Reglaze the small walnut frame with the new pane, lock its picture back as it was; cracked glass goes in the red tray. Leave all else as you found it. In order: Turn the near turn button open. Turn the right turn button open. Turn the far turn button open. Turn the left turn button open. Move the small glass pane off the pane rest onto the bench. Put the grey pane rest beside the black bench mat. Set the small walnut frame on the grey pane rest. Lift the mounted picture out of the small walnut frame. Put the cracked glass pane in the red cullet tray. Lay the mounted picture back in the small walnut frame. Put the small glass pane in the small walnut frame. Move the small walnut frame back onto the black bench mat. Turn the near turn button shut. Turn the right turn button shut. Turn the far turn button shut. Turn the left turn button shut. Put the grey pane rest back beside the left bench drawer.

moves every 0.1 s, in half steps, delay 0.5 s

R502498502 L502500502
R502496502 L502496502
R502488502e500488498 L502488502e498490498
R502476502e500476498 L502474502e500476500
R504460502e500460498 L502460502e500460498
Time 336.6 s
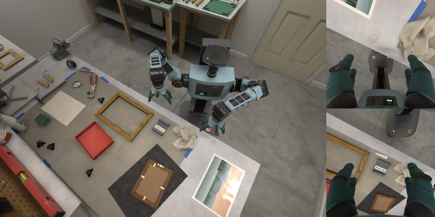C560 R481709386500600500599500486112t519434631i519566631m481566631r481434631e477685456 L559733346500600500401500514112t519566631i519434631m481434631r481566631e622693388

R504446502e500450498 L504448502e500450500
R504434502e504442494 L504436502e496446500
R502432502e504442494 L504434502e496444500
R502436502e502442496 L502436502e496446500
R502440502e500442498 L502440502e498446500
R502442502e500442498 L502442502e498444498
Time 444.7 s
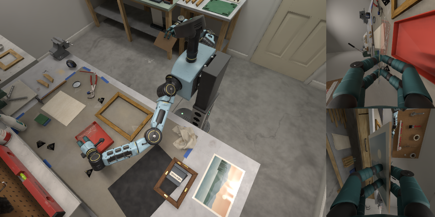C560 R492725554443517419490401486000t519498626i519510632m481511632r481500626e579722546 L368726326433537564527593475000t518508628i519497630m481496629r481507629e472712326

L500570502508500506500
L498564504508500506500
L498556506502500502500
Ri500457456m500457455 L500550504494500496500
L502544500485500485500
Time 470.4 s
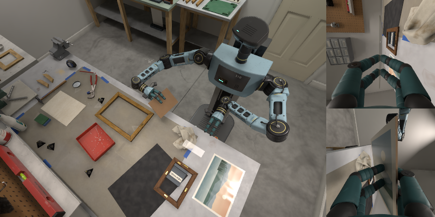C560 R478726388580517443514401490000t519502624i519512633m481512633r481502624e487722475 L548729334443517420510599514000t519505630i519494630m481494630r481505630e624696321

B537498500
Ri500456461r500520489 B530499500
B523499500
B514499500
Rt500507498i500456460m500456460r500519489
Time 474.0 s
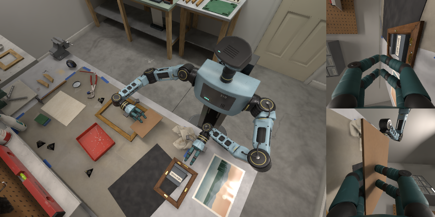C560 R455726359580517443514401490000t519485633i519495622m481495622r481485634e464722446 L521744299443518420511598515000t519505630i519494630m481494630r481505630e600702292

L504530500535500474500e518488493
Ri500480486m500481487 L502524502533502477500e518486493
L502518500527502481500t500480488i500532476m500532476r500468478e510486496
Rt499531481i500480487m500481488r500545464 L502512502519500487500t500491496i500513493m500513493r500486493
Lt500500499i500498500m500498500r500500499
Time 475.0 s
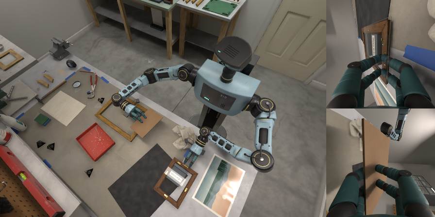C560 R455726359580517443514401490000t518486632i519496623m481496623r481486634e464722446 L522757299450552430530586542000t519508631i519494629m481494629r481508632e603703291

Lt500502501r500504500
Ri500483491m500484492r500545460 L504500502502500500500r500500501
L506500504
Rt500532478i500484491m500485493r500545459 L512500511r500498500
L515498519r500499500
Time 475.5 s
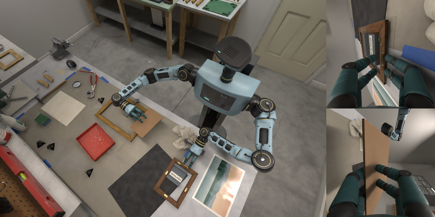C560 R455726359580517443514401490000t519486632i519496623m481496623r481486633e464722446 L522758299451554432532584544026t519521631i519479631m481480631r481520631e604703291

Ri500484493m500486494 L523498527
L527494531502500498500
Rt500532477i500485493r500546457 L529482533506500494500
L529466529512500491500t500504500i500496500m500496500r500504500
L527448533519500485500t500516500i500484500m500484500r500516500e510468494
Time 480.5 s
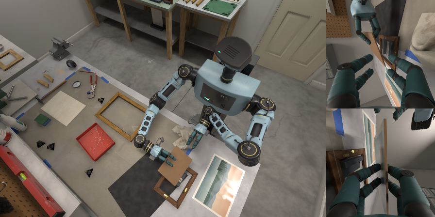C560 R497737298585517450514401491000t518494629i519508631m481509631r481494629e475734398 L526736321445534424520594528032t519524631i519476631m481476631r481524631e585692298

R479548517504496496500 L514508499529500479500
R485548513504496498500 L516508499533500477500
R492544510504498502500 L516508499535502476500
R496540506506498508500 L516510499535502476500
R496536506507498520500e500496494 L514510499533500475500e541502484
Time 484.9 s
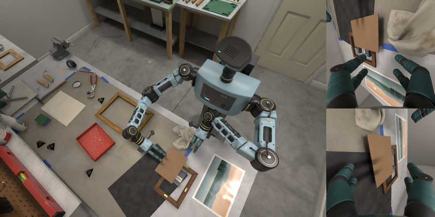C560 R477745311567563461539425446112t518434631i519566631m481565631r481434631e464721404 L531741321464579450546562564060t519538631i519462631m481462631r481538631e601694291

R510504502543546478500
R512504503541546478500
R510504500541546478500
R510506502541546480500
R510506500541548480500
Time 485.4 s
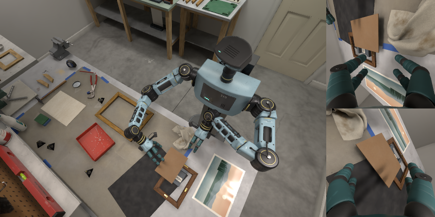C560 R478746311564565460508443418112t518434631i519566631m481566631r481434631e463721406 L531741321464579450546562564060t519538631i519462631m481462631r481538631e601694291

R510504502539548478500
R510504502539548478500
R510504502537544478500
R508504502531536483500
R508502502523526487500
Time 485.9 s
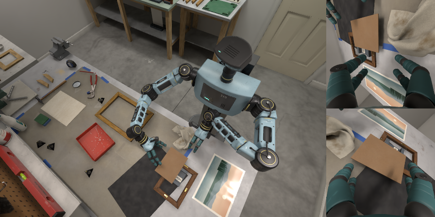C560 R480748311561568459473469409112t518434631i519566631m481566631r481434631e463721408 L531741321464579450546562564060t519538631i519462631m481462631r481538631e601694291

R506500500512516493500
R504500500506510496500
hold
hold
R502498502
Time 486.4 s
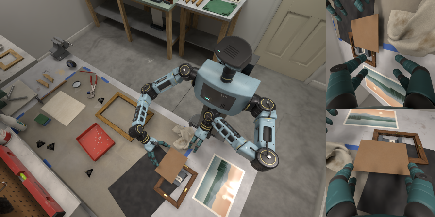C560 R481749311559570458445496416112t518434631i519566631m481566631r481434631e462720409 L531741321464579450546562564060t519538631i519462631m481462631r481538631e601694291

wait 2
R506512498e500500496
R512524495e502504492
R519534489
R527536483
R531526479500500500500
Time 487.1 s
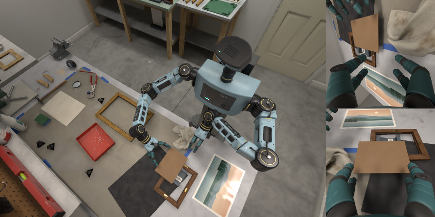C560 R481749311558570458441499419112t518434631i519566631m481566631r481434631e462720409 L531741321464579450546562564060t519538631i519462631m481462631r481538631e601694291

R535514478
R535504478
R537500478500500500500
R537498478
R537498478 L502500500
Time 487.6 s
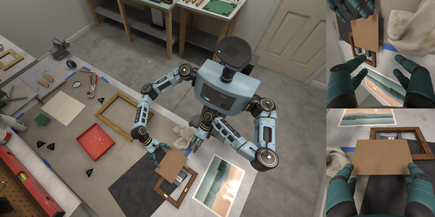C560 R484754309558570458442500419112t518434631i519566631m481566631r481434631e463722407 L531741321464579450546562564060t519538631i519462631m481462631r481538631e601694291

R533498477 L495506488
R529498479 L483514473
R525498483 L464530448500500502500
R521498487 L451542430
R516500493 L449550428e510520498
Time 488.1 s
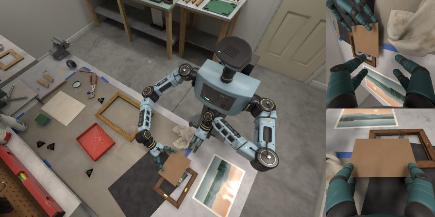C560 R491755304558570458442500419112t518434631i519566631m481566631r481434631e465723403 L531741321464579450546562564060t519538631i519462631m481462631r481538631e601694291

R512500495 L457548436e504514500
L468540453
L477526467
L485514475
R502498502 L487506479
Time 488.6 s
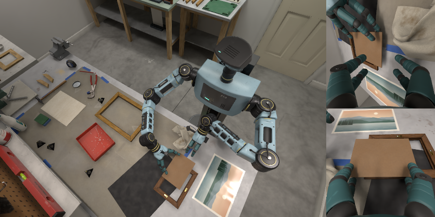C560 R496755300558570458442500419112t518434631i519566631m481566631r481434631e467723400 L526746313464579450546562564060t519538631i519462631m481462631r481538631e603697291

R502498502 L489502481
L489500483
L491498486
L492498490
hold
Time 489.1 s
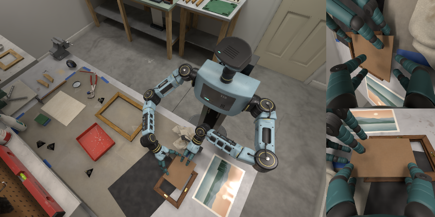C560 R497755300558570458442500419112t518434631i519566631m481566631r481434631e467724399 L520752304464578450546562564060t519538631i519462631m481462631r481538631e603699291

hold
L504496504
L510490506502500500500t500506500i500494500m500494500r500507501
L520480505510502502500t500518500i500482500m500482500r500518500
L530470495522506505500t500525500i500474500m500474500r500526500
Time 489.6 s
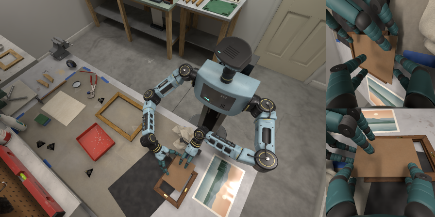C560 R497755300558570458442500419112t518434631i519566631m481566631r481434631e467724399 L517752301463578450546562564060t519538631i519462631m481462631r481538631e603699291

L543458478540510510500i500478500m500478500r500521500
L550452460555514514500t500511499r500513499
L548458444567518519500
L539470432571520521500
L521490421573520523500
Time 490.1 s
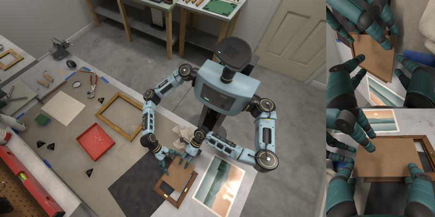C560 R497755300558570458442500419112t518434631i519566631m481566631r481434631e467724399 L519751302463579452546561565083t519551632i519451632m481451632r481549632e607698290

L504508410573520525500
L494522404573520525500
L490532405569518527500
L485536423559514525500
L482538447545510520500e442546503
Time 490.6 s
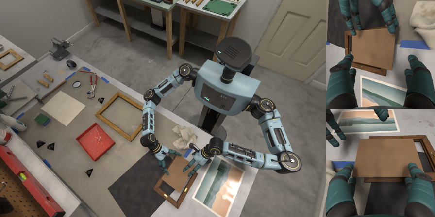C560 R497755300558570458442500419112t518434631i519566631m481566631r481434631e467724399 L527744294452587490549536579112t519566631i519434631m481434631r481566631e631699290

L479538477529506513500e450532504
L478536499
L482526509
L483516513500500502500
L487508511
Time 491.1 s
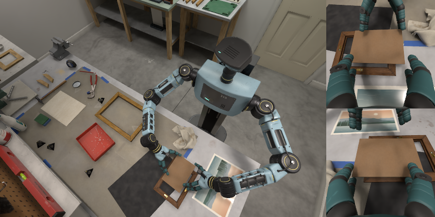C560 R497755300558570458442500419112t518434631i519566631m481566631r481434631e467724399 L525749277441572536557505582112t519566631i519434631m481434631r481566631e626709290

L489504512
R502498500 L492500510
L494498508
hold
hold
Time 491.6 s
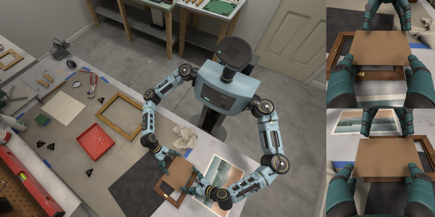C560 R497755300558570458442500419112t518434631i519566631m481566631r481434631e467724399 L521755276439566544558500581112t519566631i519434631m481434631r481566631e621712291

hold
hold
hold
R502500504 L498500502r500499500
hold
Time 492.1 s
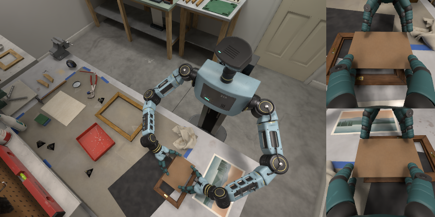C560 R497755300558570458442500419112t518434631i519566631m481566631r481434631e467724399 L520755278439566544558500581112t519566631i519434631m481434631r481566631e621712291

R498500506 L500498502
R492496508t500495497i500505497m500505497r500495497 L506496498m500501500r500499501
R480492507498500498500t500488493i500512493m500514492r500487492 L515492489m500501499
R468484503498500496500m500512493r500489493 L521486475t500505497i500494497m500495497r500505498
R456476490496500494500m500507495 L526478459t500512493i500488493m500487493r500512493
R449468478492500492500m500502498 L526472449502500502500i500489493m500488493r500511493
R453470474492500492500i500501499 L522472453t500506496
R463476476494500492500 L516478463502500502500
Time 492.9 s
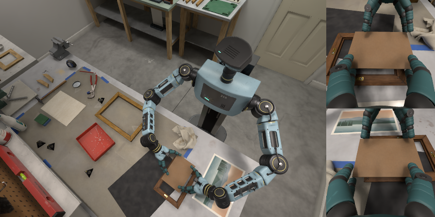C560 R496755300558570458442500419112t518431629i519569630m481569629r481431630e467723400 L520755277439566544558500581112t519566631i519434631m481434631r481566631e621712291

R479482485 L509484478502500502500m500499499
R488490493 L507490488
hold
hold
hold
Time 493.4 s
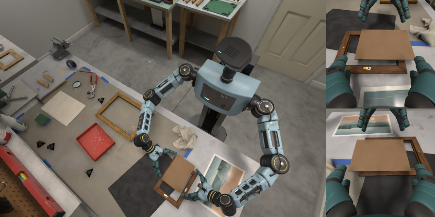C560 R488750297562565456442500419112t518422624i519578624m481578623r481422624e468721396 L524751269438565544558500581112t519578624i519422624m481423624r481577625e620711290

R500498502
hold
hold
hold
hold
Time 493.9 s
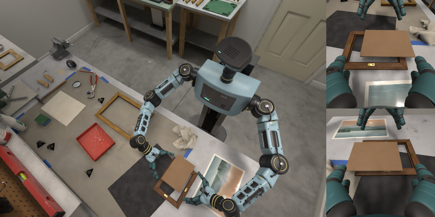C560 R485749295563564455442500419112t518422624i519578624m481578623r481422624e468721395 L525749266437564545558500581112t519578624i519422624m481422624r481578624e620710290

L500498504
hold
hold
L500498504
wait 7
R504514496498500500500 L498514502
R508530490 L494530502
R515550483 L490550502
R519560479 L486560503
R519552481e521510475 L486554505
R519536485e515504479 L486536509
R514518491 L490518510
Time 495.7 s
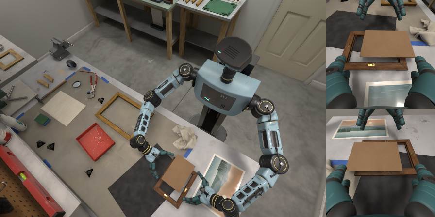C560 R485750295563564455442500419112t518422624i519578624m481578623r481422624e469721394 L525750267437564545558500581112t519578624i519422624m481422624r481578624e619711290

L494506510498500502500
R506500498 Le496496500
Rm500499501 L498500506
Rr500501501 L498498504500500500500m500501501
hold
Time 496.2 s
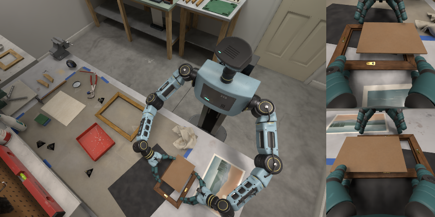C560 R489759291563563455442500419112t518422624i519578624m481578623r481422624e472723390 L522760267438564545558500581112t519578624i519422624m481422624r481578624e615715292

hold
Rm500499501
L496500506m500502501
R508498498r500502501 L496500508
L494500508
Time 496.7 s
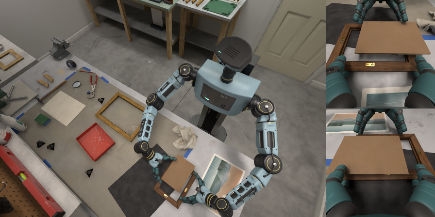C560 R489760290563564455442500419112t518422624i519578624m481579623r481421623e472723390 L522760267437564544558500581112t519578624i519422624m481421623r481578624e615714292

Rr500502502 L494498510
R510500498m500498501r500503502
Lr500498501
R510498498496500496500 L494498510504500504500m500502502
R508498498492500490500 L494496508508500510500
R508496498487500483500 L496494508511500517500m500503502
R508494498485500479500r500504502 L496494508515500521500
R508494498483500477500m500497502 L496492508515500523500r500497502
R508494498483500477500 L494492510517502523500
R508494498483500477500 L494492510517502523500
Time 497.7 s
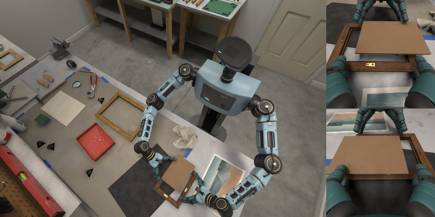C560 R489760290563563455442500419112t518422624i519578624m481579623r481421623e472723390 L522760267437564544558500582112t519578624i519422624m481421623r481579623e615715292

R508494498483500477500r500505503 L494492510517502523500m500504502
R510496498487500481500m500496502 L493494512513500519500
R512496499491500488500
L491496512504500508500m500505503r500496503
Rr500506504 L491496512
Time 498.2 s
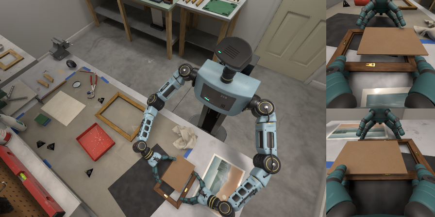C560 R489759290570550450442500419112t518422624i519578624m481579623r481421623e474727392 L522759267430551550558500581112t519578624i519422624m481421623r481579623e615718293

R512496497m500496503 Lm500505503r500495503
Rr500507504 Lr500494503
Lm500505503
R514496501m500495503 L491498516m500506503r500494503
R516498505r500507504 L495498520
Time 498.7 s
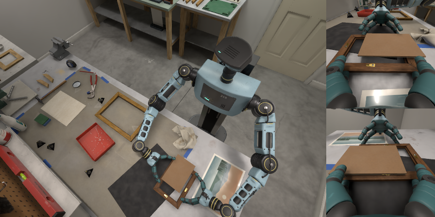C560 R488759291574541447442500419112t518422624i519578624m481579623r481420623e475729392 L522758267426541552558500582112t519578624i519422624m481421623r481580623e614721294

R521498515 L499500530502502502500r500493504
R525498525r500508504 L504498540
R529498533 L506498548m500507503
R532498539m500494503 L508498552
R532498541 L510498554m500507504r500492505
R532498539498500498500 L510498554
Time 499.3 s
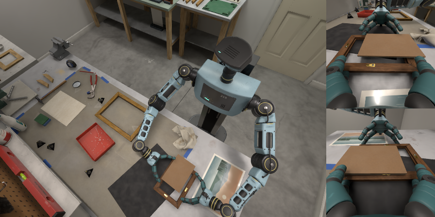C560 R489759292574541447442500419112t518422624i519578624m481579624r481421623e474730393 L523759268426541553558500582112t519578624i519422624m481421623r481580623e616721294

R529498531r500509504 L506496546502502502500m500507504r500491505
R525498523 L502496538m500507504r500490505
R519496513498500494500m500493503r500510505 L497492526502502500500
R514496505498500490500 L493488520502502496500r500490505
R512494499499500488500 L491484514502502494500m500508505r500490505
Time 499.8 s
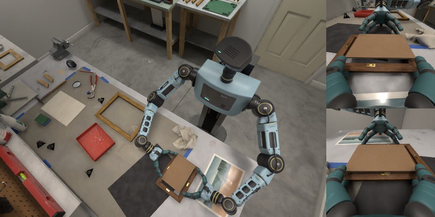C560 R492759300574541446441500419112t518422624i519578624m481579623r481421623e472734404 L526759275426541553558500581112t519578624i519422624m481421623r481580623e625723295

R510494496499500488500 L489482512502500492500r500490505
Rm500492505r500510506 Lr500490505
L489492512502500498500m500509505
R508496494r500511506 L488494509r500489505
R504496492 L482496507m500509505
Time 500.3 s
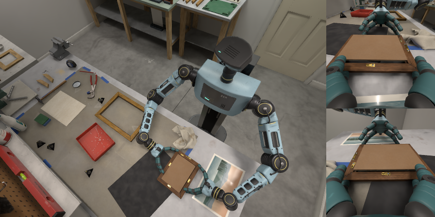C560 R494758303575539446441502419112t518422624i519578624m481579623r481421623e471735407 L527758279427543554559499581112t519578624i519422624m481421623r481579623e628722295

R500496490m500491505 L480496505
R501496488 L478498505m500510505
R502496490496500498500 L480496507500500502500r500489506
R506496492494500500500m500490505 L484496509498500504500
R508496496492500500500 L485494511496500504500m500511505
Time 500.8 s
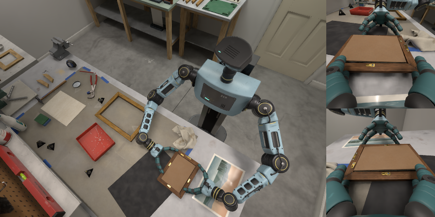C560 R493758303576537447441504419112t518422624i519578624m481579623r481421623e471735407 L527756279429545554559497581112t519578624i519422624m481421623r481578623e627721294

R510494496492500502500 L487494513496500506500
R510492496494500502500m500490505r500511506 L487494513498500506500
R510486496498500504500 L489496514502502508500
R512482497502500506500m500490505 L491498512504502510500m500511505r500488506
R512480495502500506500 L491498512506500510500
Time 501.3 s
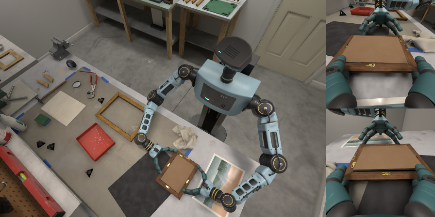C560 R491758302576536446441502419112t518422624i519578624m481579623r481421624e472735406 L525756278428545553559498581112t519578624i519422624m481421623r481579623e626721294

R514480495502500504500m500489505r500512505 L491492512506500508500r500487507e494502500
R514480497 L491486512m500511506
R514482497 L491486512
L491488512
hold
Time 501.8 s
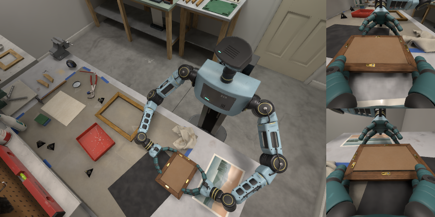C560 R491756302574539446441500419112t518422624i519578624m481579623r481421624e471734406 L524755278427543553559500581112t519578624i519422624m481421623r481579623e626722294

Rm500489506r500513506 L491494512r500486506
hold
hold
R510492496 L487492513m500512506
R504488500r500513507 L481488517
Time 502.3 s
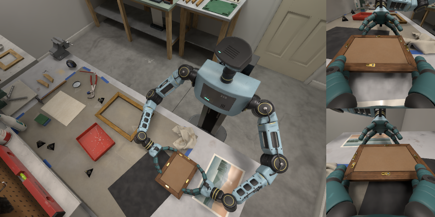C560 R491754302574541446441500419112t518422624i519578624m481579623r481421623e470733407 L525754278426541554559500581112t519578624i519422624m481421623r481579624e627721294

R486486509m500488506e494490502 L463486524
R467488519e490486506 L444488536
R447490528 L424490545
R434494533m500488506 L412492550m500513506
R428496535 L406494552r500486506
R426496535 L404496554
R426498535r500513506 L404496554
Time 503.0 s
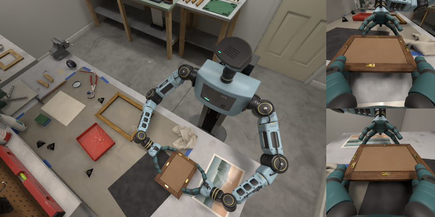C560 R489752303574541446441500419112t518422624i519578624m481579623r481422624e468731408 L523753279426541554559500581112t519578624i519422624m481421623r481578623e625720294

R426498537m500487506 L403496556
R428500535 L408498554
R435502531 L414502550r500486507e427500519
R453512522 L432510541m500514507
R473522513 L453520532
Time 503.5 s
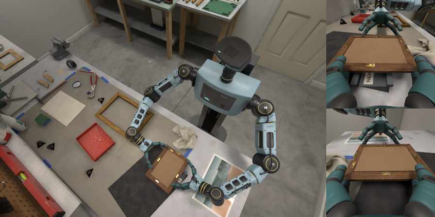C560 R473752311574541446441500419112t518422624i519578624m481579624r481422624e466728410 L507752286426541554559500581112t519578624i519422624m481421623r481578623e613721294

R494528504 L471528523
R506530498 L483528517
R512524495 L489522514
R514516495500498502500 L491514514500500500500
R516508493507498512500r500514506 L489508514490500490500
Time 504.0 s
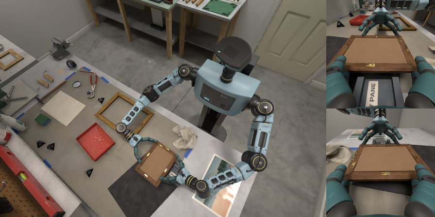C560 R458753318574540446441500419112t518422624i519578624m481578624r481422624e465725408 L492753293426541554559500581112t519578624i519422624m481421623r481578624e601722297

R518504491519498527500 L487502517481500475500
R521500489524500537500 L487500517474500465500
R521500489528500539500e486474507 L489498518472500461500
R512500495521500529500 L496498510477500471500
R504498500 L504498502m500514506
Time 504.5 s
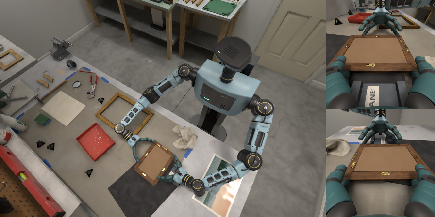C560 R456759319574541446441500419112t518422624i519578624m481578624r481422624e465726406 L490759294426542553559500581112t519578624i519422624m481422624r481578624e599723298

R496496506r500513506 L510496496r500487506
R494494510500500502500 L512494493
R494486508502500504500m500494503r500507503 L510486494496500496500m500506502r500494502e502484496
R498478506506500510500m500498501r500500501 L508478496494500492500m500501500r500502499e492470494
R498464500511500517500m500504498r500491496 L502464498489500483500m500494498r500510496e482456497
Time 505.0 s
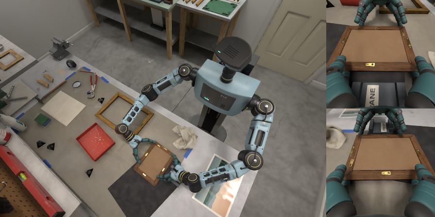C560 R457760318562565455441500419112t518422624i519578624m481577624r481423624e463721409 L489760295438565544558500581112t519578624i519422624m481423625r481577624e595714296

R502454498517500523500m500509496r500489495 L500454498483500477500m500489496r500511495e470444499
R502454496517500523500m500509496 L498454498483500477500m500490496
R502464498513500519500m500506497r500495497 L500462500487500481500m500493496r500505497
R502476498509500512500m500503498 L502476500491500488500
R502486500
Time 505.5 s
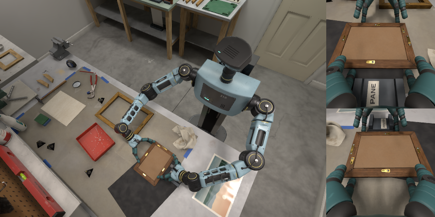C560 R455758319559568457441499419112t518422624i519578624m481568629r481433629e462719410 L491758294441568542559500581112t519578624i519422624m481434629r481568629e596711295

hold
L502496500
hold
hold
R504498500
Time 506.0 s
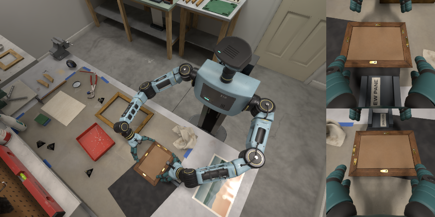C560 R455751319550579464441500419112t518422624i519578624m481577624r481422624e460715408 L490751293450579536559500581112t519578624i519422624m481422624r481578624e592703295

hold
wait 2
L506500500
hold
hold
R504498500
